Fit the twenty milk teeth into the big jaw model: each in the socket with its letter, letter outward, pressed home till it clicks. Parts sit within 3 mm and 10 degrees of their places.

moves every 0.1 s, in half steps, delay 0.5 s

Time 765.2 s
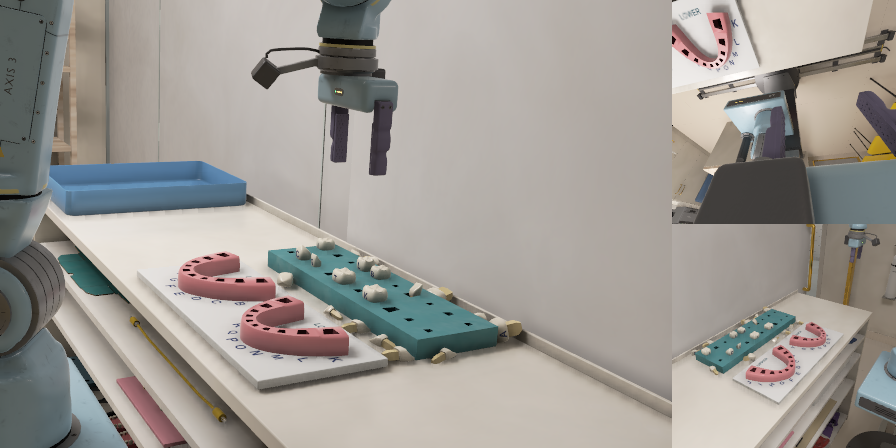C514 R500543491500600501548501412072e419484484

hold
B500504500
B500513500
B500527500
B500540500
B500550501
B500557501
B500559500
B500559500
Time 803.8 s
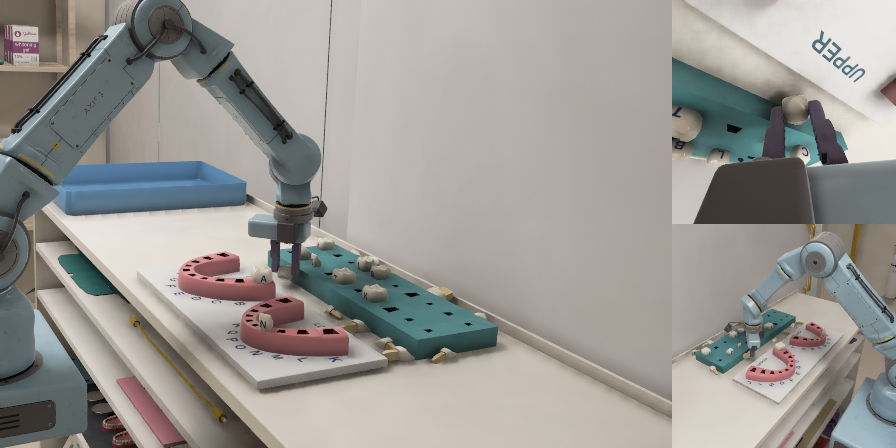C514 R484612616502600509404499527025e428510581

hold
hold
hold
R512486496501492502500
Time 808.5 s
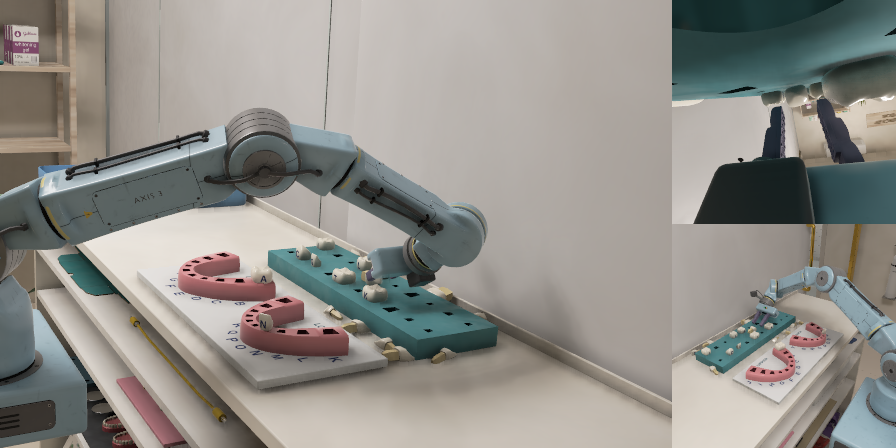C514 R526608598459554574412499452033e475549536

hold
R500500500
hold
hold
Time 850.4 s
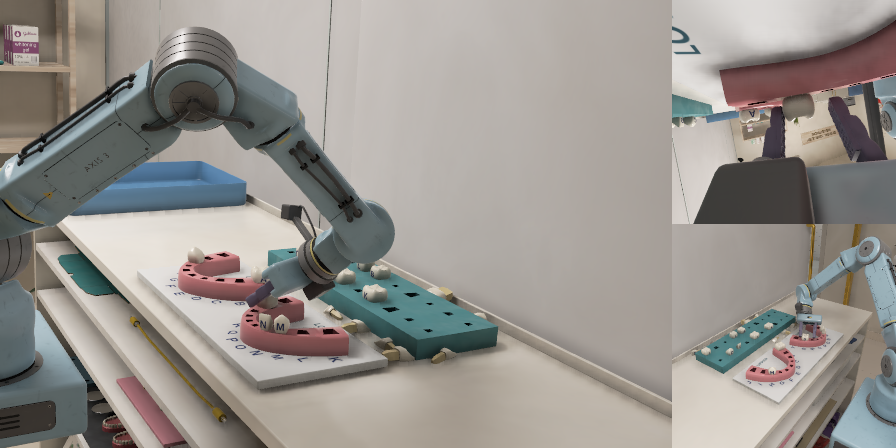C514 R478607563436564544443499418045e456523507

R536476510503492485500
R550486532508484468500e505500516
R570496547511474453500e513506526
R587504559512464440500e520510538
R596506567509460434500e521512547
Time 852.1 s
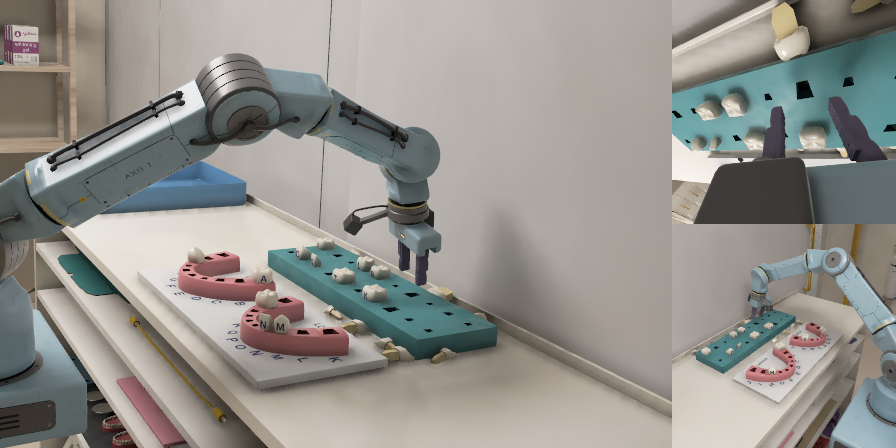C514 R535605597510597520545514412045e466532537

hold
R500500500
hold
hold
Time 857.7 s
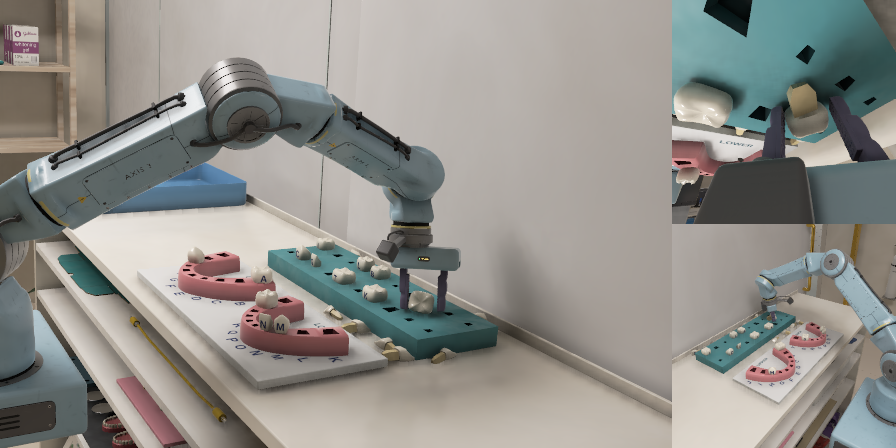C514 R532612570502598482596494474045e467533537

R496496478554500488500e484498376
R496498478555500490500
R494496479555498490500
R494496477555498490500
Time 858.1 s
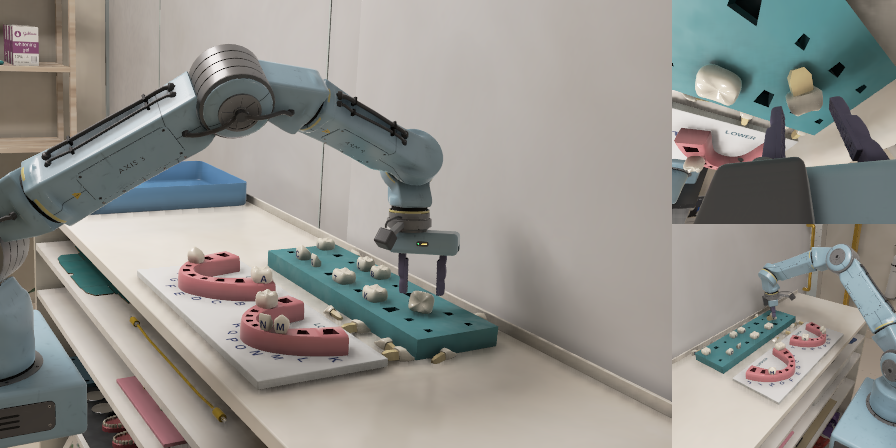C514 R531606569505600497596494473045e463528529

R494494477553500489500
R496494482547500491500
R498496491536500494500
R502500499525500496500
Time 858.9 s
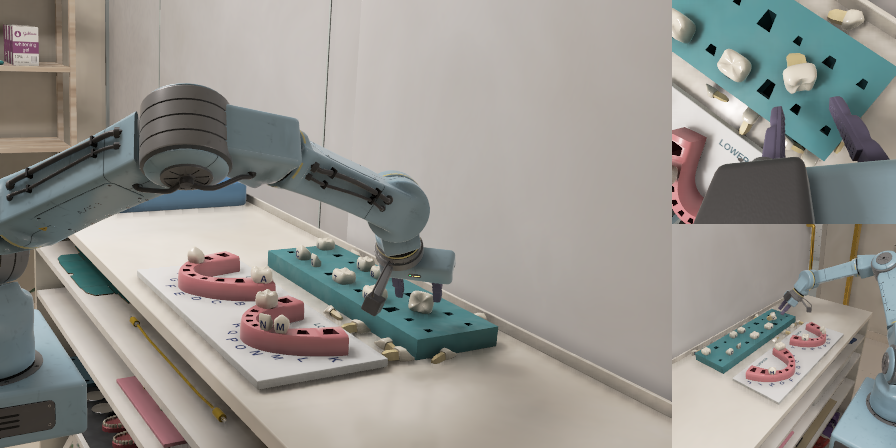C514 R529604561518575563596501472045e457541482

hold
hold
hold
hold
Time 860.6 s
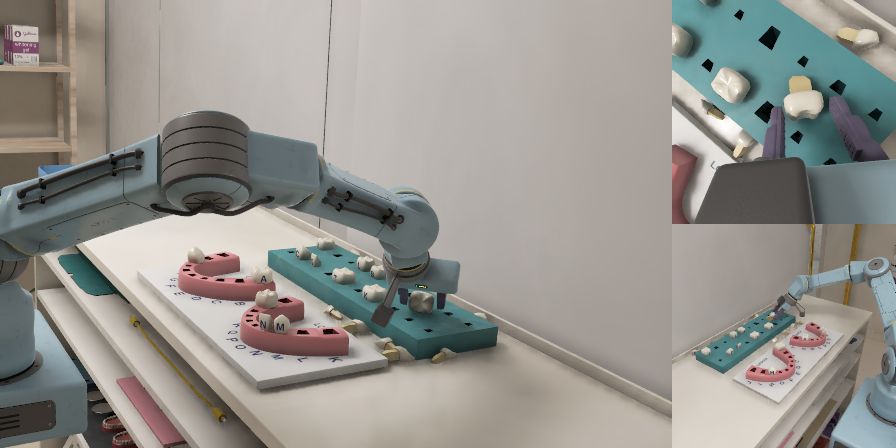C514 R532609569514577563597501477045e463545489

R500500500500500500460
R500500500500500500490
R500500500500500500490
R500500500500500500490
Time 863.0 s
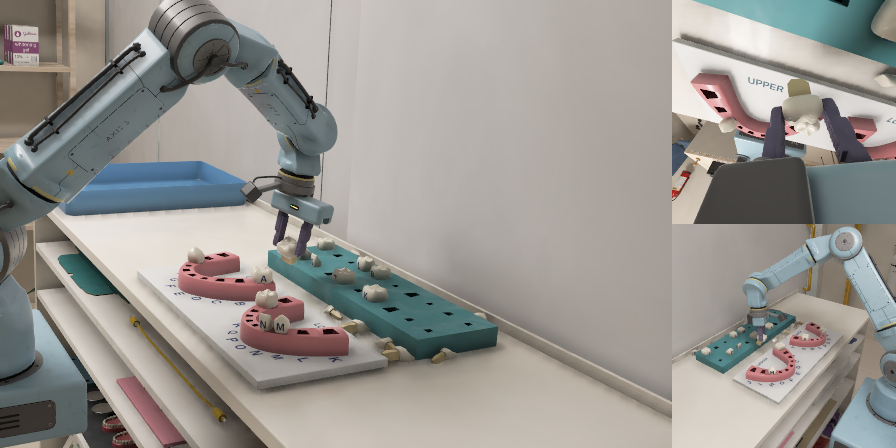C514 R473600612478597494578514439037e449514554

R474506518490504503500
R488504507494502502500
R497502502498500501500
hold
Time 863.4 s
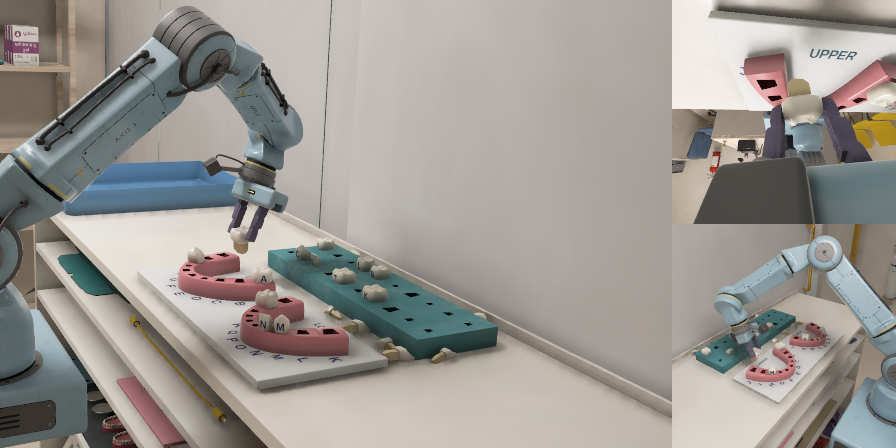C514 R455600624467590473571505430037e447518569

hold
hold
R500502497499490498500
R500508497495482497500
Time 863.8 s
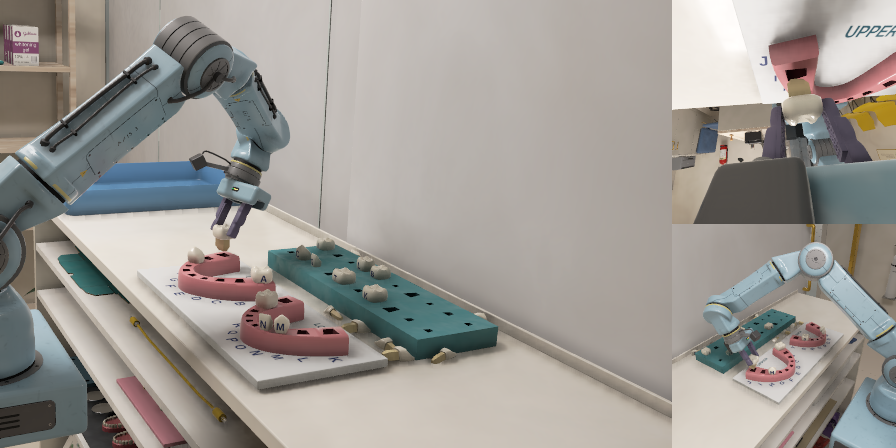C514 R449601629463586465569500427037e446521576

R499512498495484497500
R500514500496490498500
R500514497
R500516500
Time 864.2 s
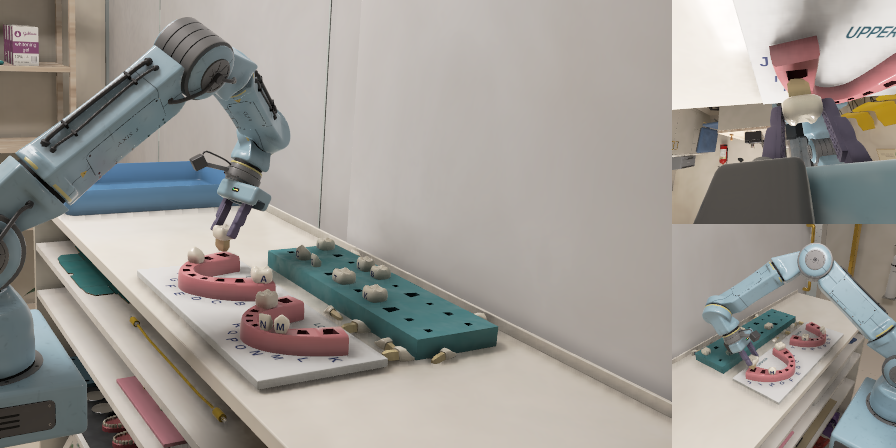C514 R449601628464586464571500429037e445521577

R500520500
R500522500
R499522498
R499520498
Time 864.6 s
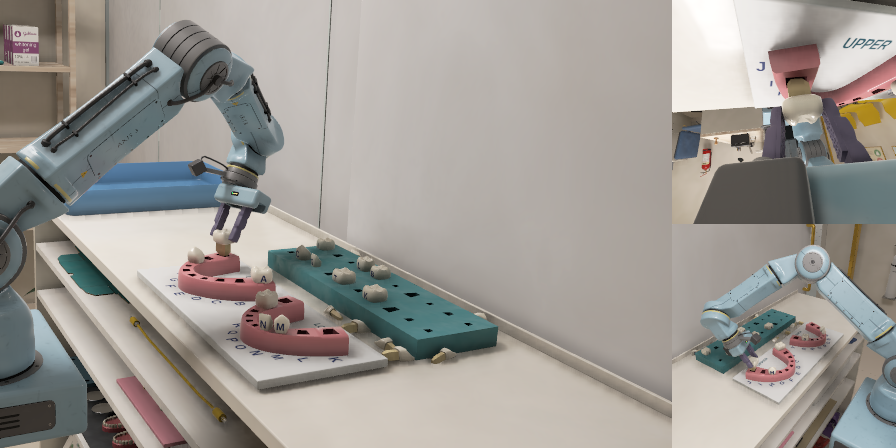C514 R449603628469586459576496435037e445522579

R499518498
R498518497
R498518497
hold
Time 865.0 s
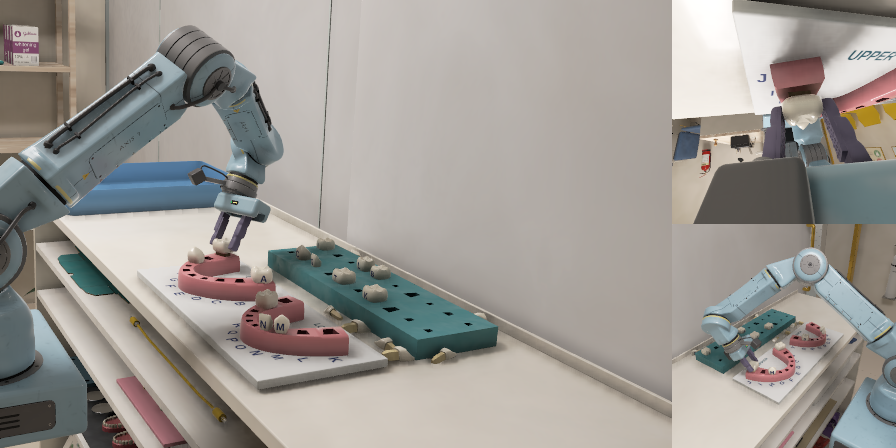C514 R449608628469585459576496435037e446524580

R499510498
R500504500
R500498500
R500494500
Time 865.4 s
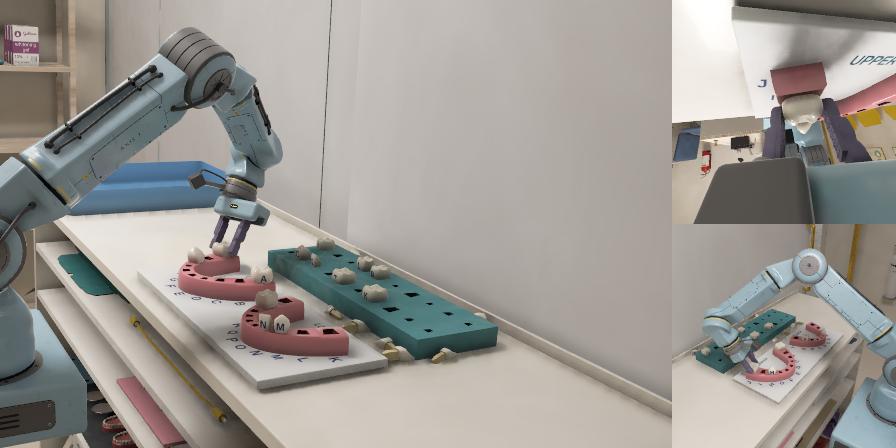C514 R449609628469586458576496435037e446525581

hold
hold
R500494500500498500518
hold
hold
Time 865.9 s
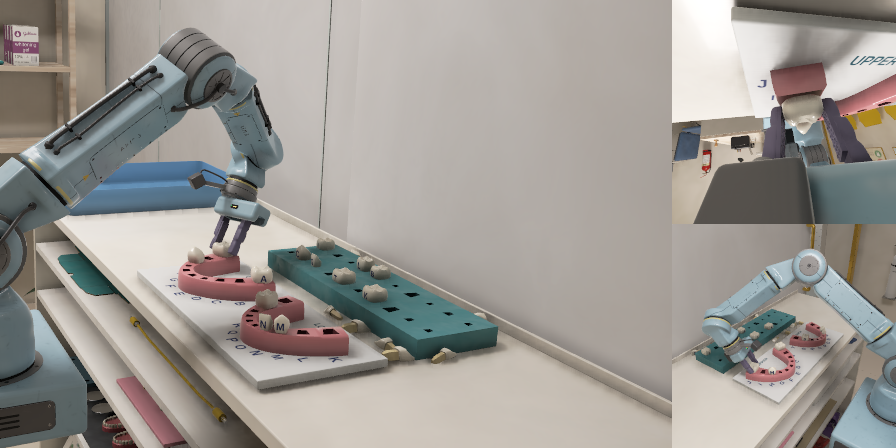C514 R449609628469585459576497435037e446525580

hold
hold
hold
R504494505
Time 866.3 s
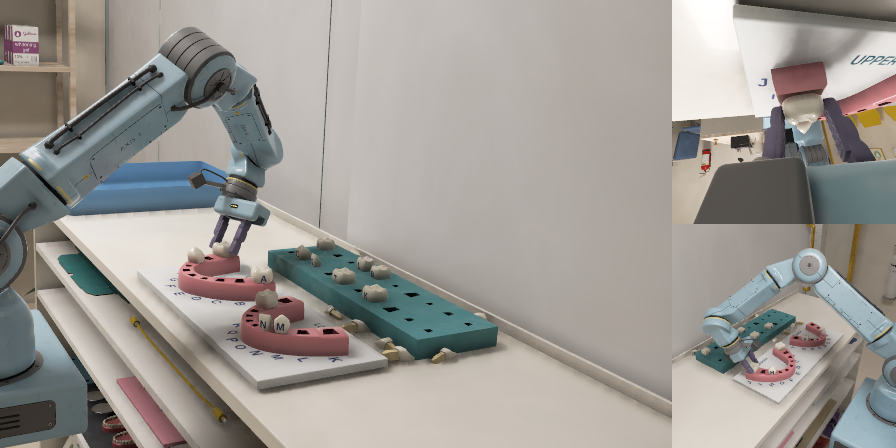C514 R449608628469586459576497436049e446525580

R507480512
R512474519500502497500
R518480519504504492500
R536490523509506485500e502502499
R557498534514510476500e504506502
R581502551520514467500e505510509
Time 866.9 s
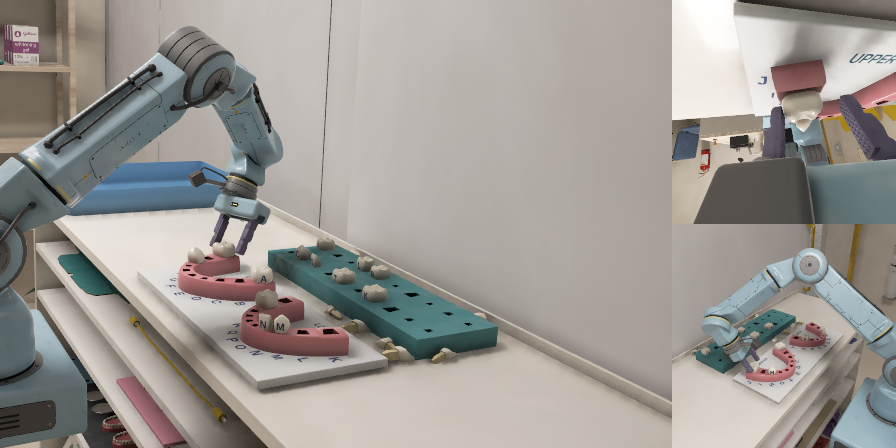C514 R449608628469586459577497436055e446525580

R595504563525518460500e504514512
R607504569530520457500
R610504572532520457500
R605502570534520458500
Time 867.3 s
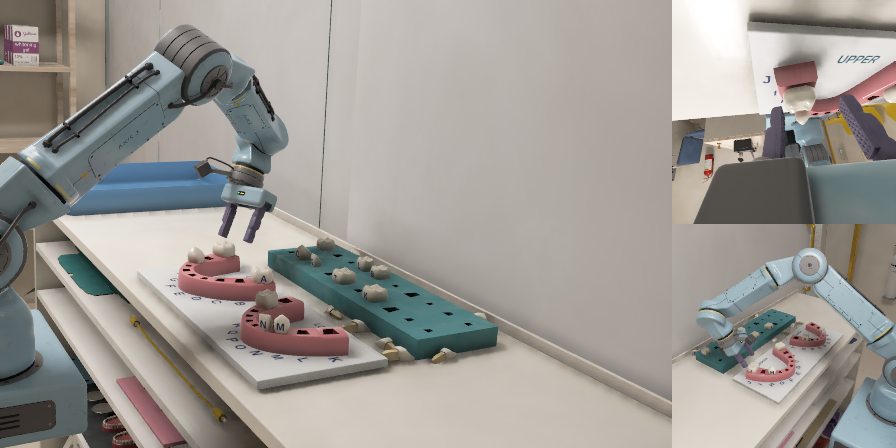C514 R453603633473588462575494434055e445524581

R607504569535520460500
R601508564536520464500
R590514559532516470500e518542514
R575520548526512475500
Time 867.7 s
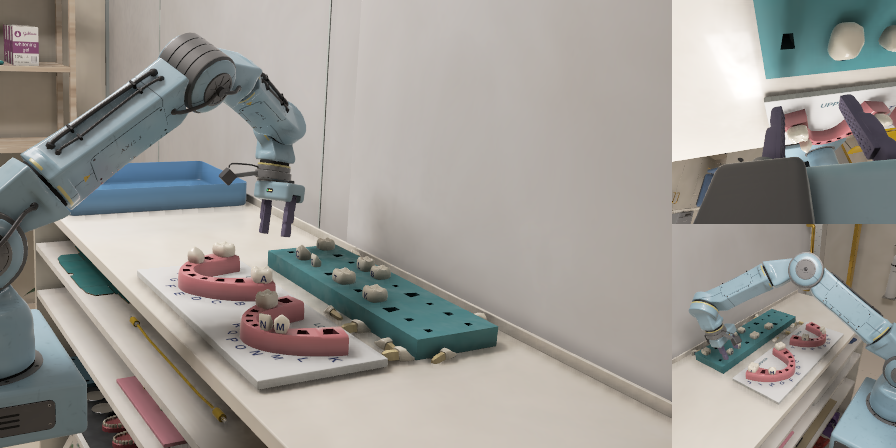C514 R473604645495598480563488423055e446528584

R560528537521510481500
R541532526514506489500
R523530513508504494500
R509522505
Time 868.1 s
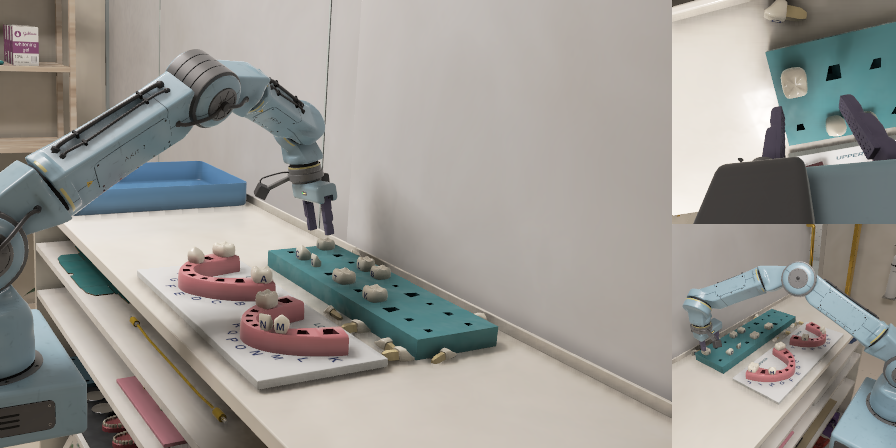C514 R498606661524597506546494412055e449537589

hold
hold
hold
hold
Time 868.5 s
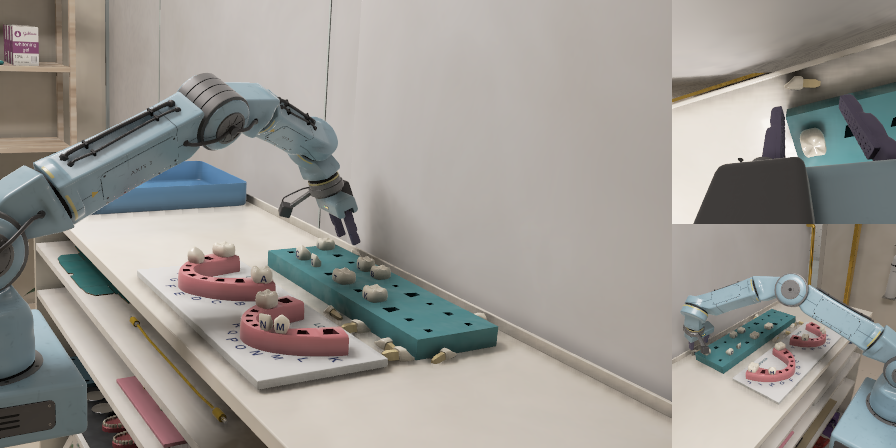C514 R509610668535592516541500409055e451543591

hold
R507514502498500501500
R514526505
R514532505
R510522503
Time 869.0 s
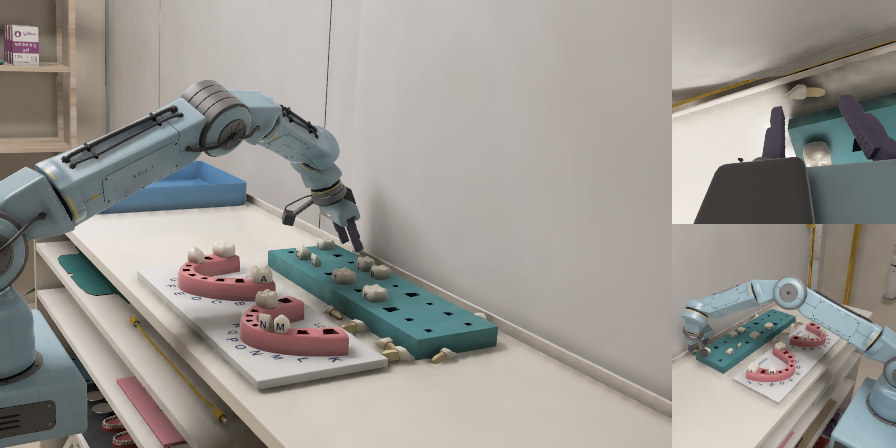C514 R510613669537592517540501408055e452545592

R507516502500502500500
R507516502
hold
hold
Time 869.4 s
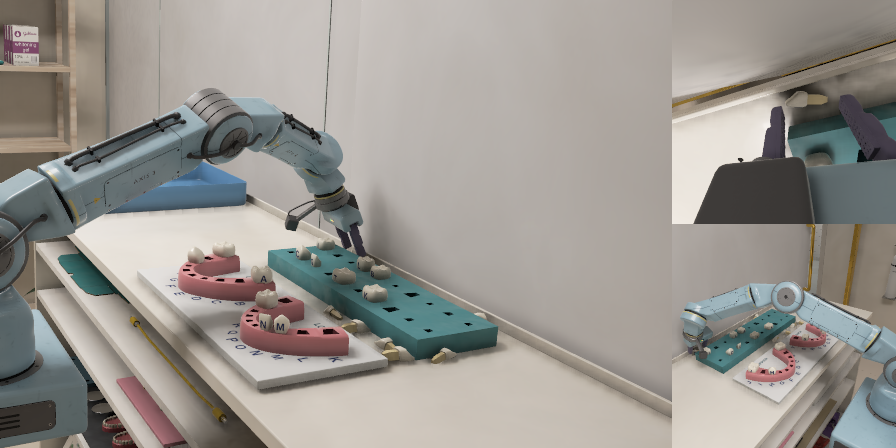C514 R512618669536592516540500408055e453550594

hold
hold
R500500500500500500460
R500500500500500500460
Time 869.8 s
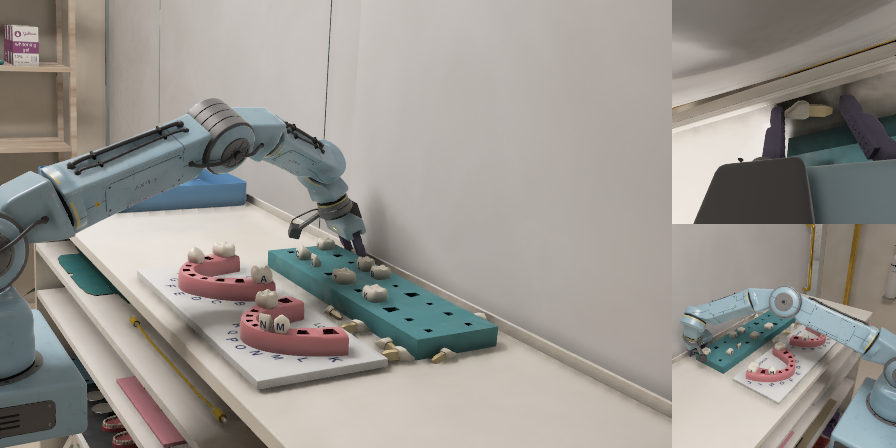C514 R513621670536592515539500408055e453552595

R500500500500500500460
R500500500500500500490
R500500500500500500490
R500500500500500500490
R500498500
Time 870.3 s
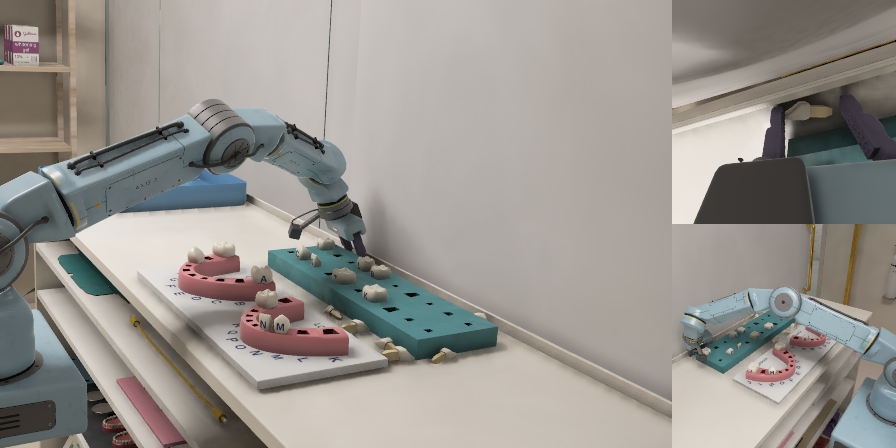C514 R513621670536592515539500408050e453553595

R500490500
R500476500
R500462500
R500456500
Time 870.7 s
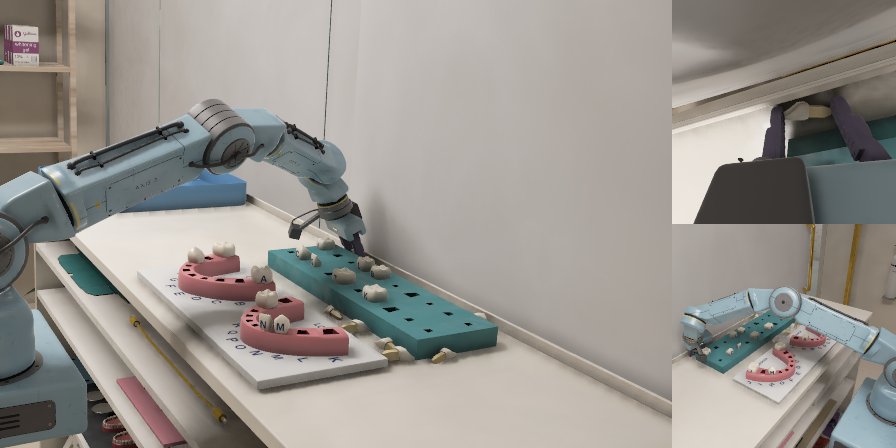C514 R513621670536592515539500408046e453553595

R500462500
R500470500
R500484500
hold
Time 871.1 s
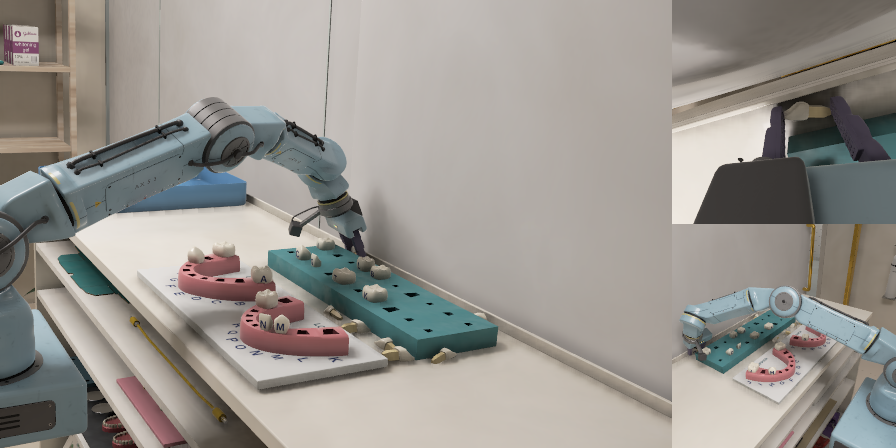C514 R513617670536592515539500408046e452551594

hold
hold
hold
R488484491497490502500
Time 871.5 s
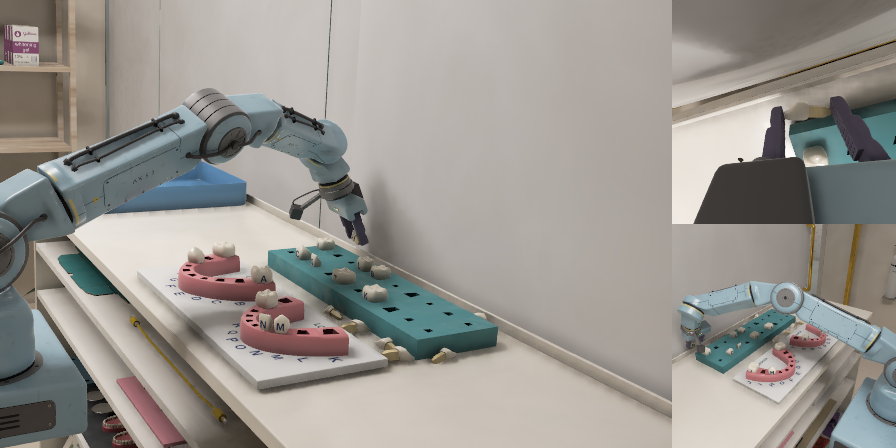C514 R513610670536592516539500408046e451548594

R476470479495478504500
R456470460493462508500
R438484450491448512500e518436420
R429494441494440512500e521440410
R425502437497434512500e521450410
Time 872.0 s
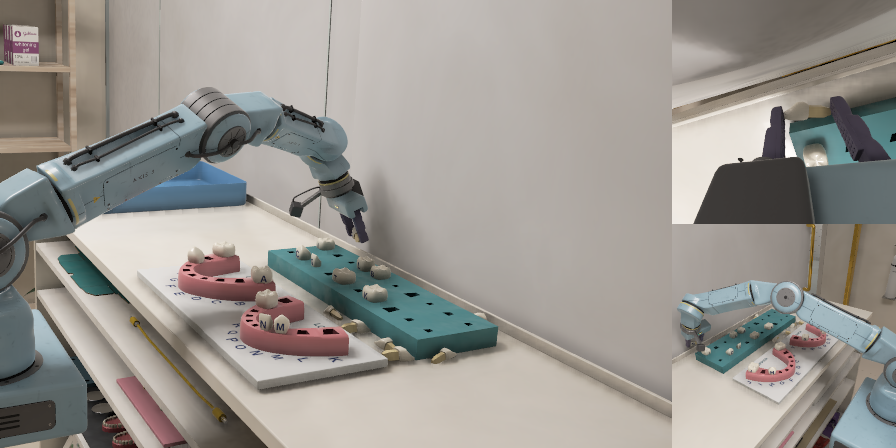C514 R512609669535592516542500409046e451547593

R432516446499442511500e520472426
R451530460499456508500
R469536476501472504500
R486532488
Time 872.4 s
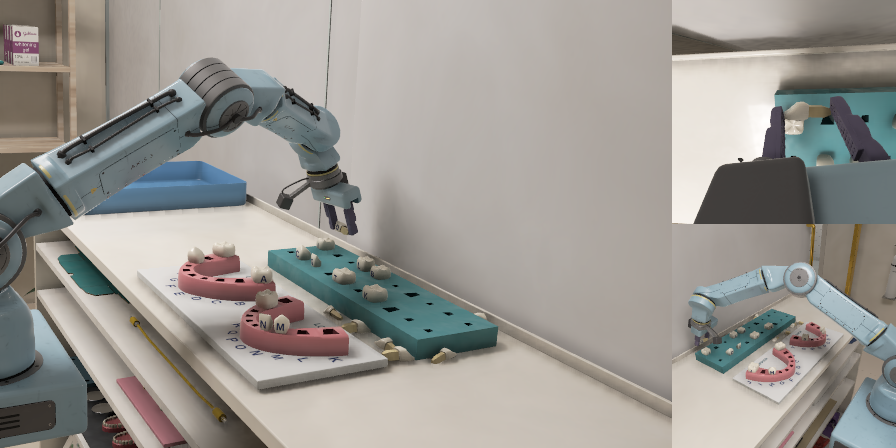C514 R502604661524595520567499425046e453536583

R496522495500496500500
R499512498
hold
hold
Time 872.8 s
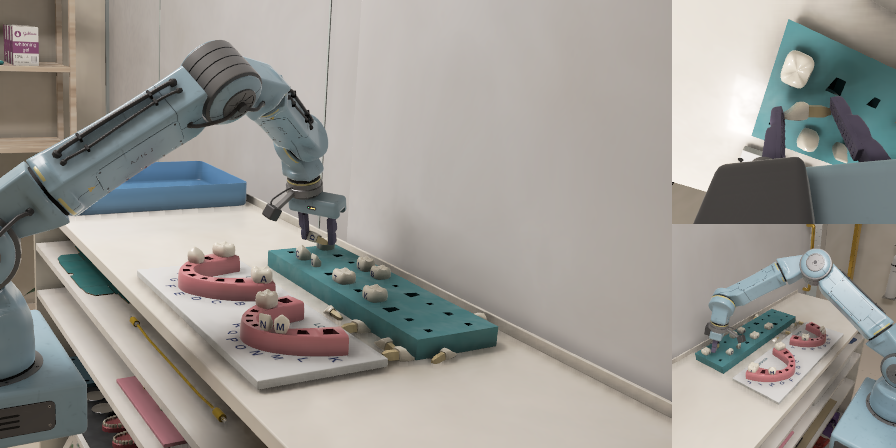C514 R489609650509596526590503457046e458529566

R500500500498500501510
R500500500498500501509
hold
hold
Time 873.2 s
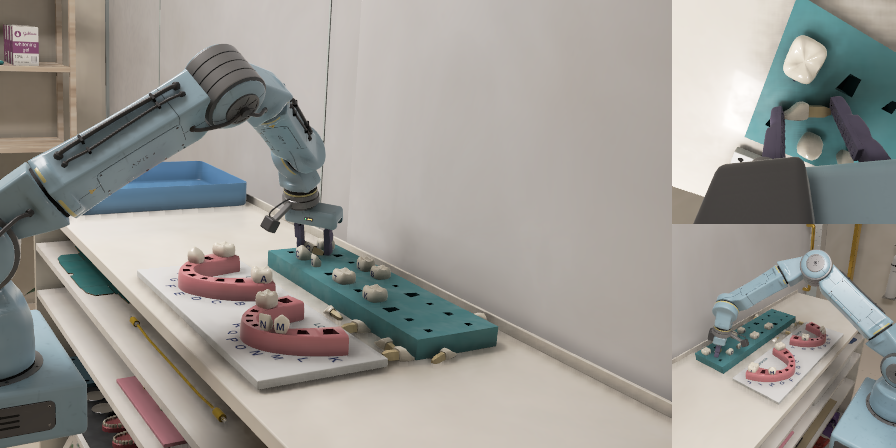C514 R489612649508596527591503459046e458530565

hold
R499488498
R495470494
R493466495499508498500
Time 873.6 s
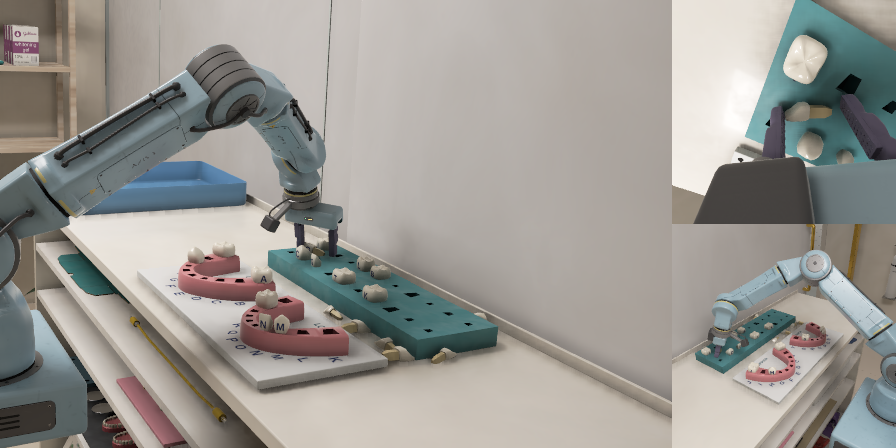C514 R489612649508596526591504459055e458530566

R497478500494520499500
R498492507489538496500
R497498510483558491500
R494498512482570486500e450490575
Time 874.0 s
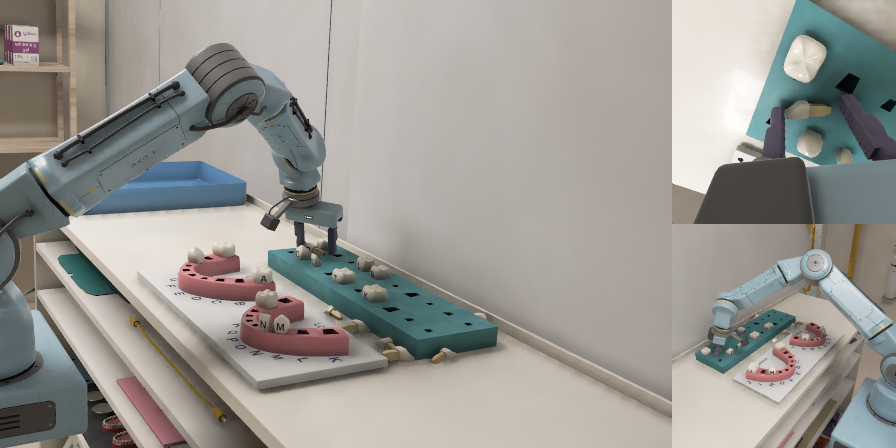C514 R488611649508596526591504459055e458530565

R497498512482574481500e450500575
R499500511486574475500
R497498512491572472500
R497498512493572468500
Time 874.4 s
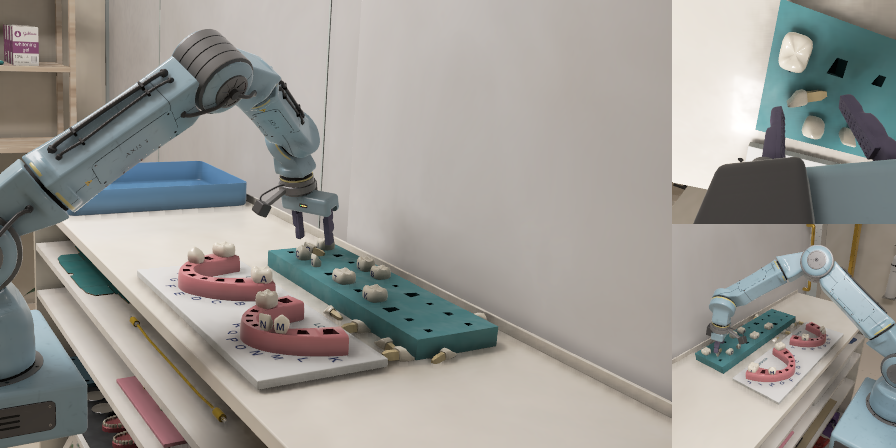C514 R488607649517597515576497435055e450524572

R497496512496570462500
R495498514498568458500
R497496512500564454500
R497496512503560452500
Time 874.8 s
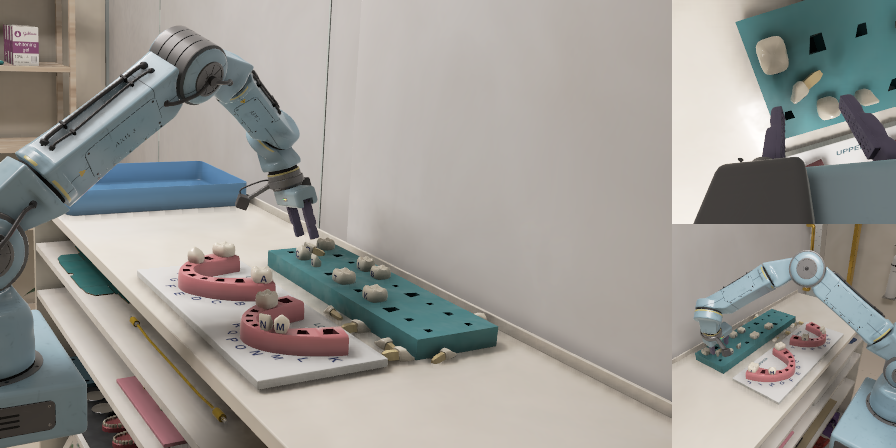C514 R487606652535593491529480407055e439525588

R497496512506554449500
R502498506507542457500
R506502501506530465500
R512506493504518479500
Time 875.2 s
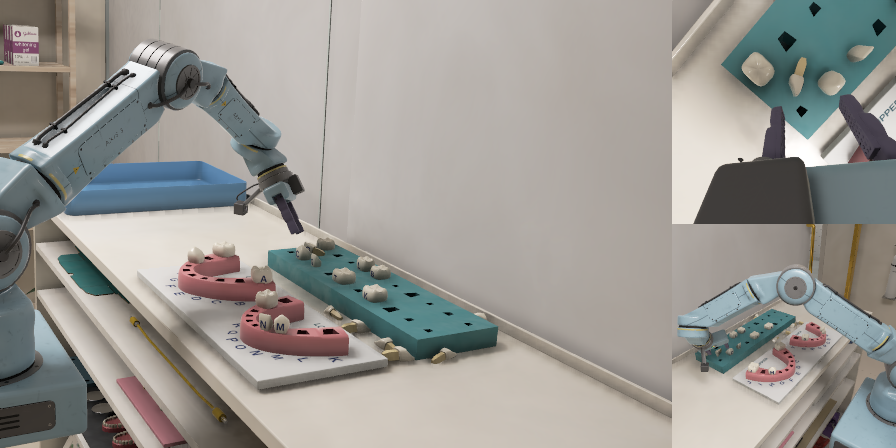C514 R486606654550580467473478406055e428532604

R517512486501508492500e512510499
R517510486
hold
hold
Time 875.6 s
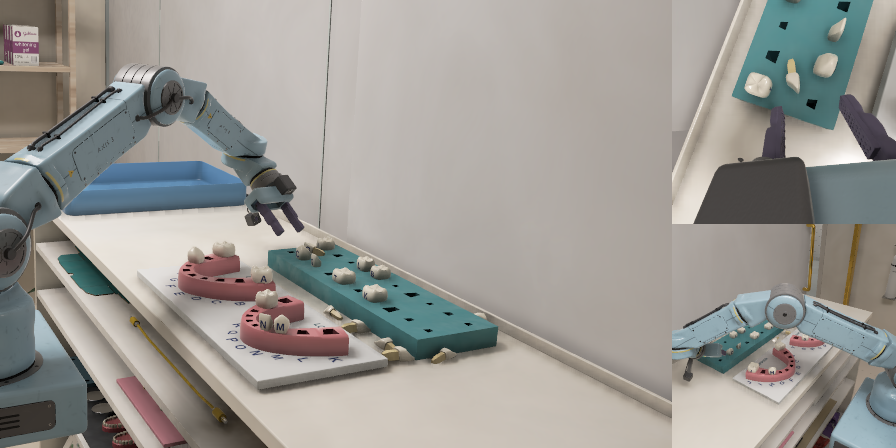C514 R487605656560564452440497420055e421541614

hold
hold
R500500500500500500469
hold
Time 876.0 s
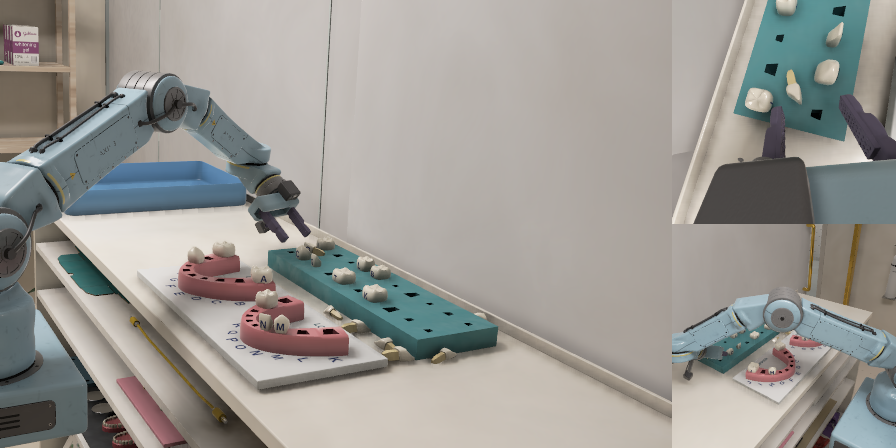C514 R490607654561562450437500422055e423542613

hold
hold
hold
hold
